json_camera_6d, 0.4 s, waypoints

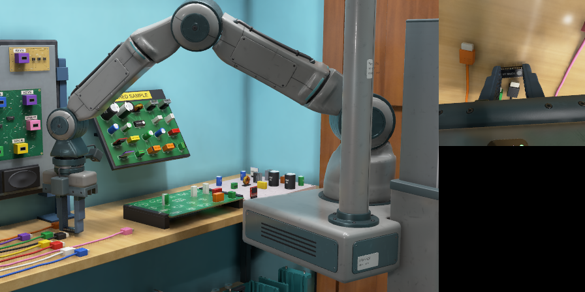R -320 173 1494, 0 99 15, 91 7 -41, 30. Base. Camera 407, 0 -99 -15
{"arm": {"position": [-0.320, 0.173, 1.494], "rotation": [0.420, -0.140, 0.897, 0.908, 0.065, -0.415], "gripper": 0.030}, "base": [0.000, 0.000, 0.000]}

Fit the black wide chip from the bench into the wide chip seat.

{"arm": {"position": [-0.320, 0.167, 1.493], "rotation": [0.420, -0.140, 0.897, 0.908, 0.065, -0.415], "gripper": 0.000}, "base": [0.000, 0.000, 0.000]}
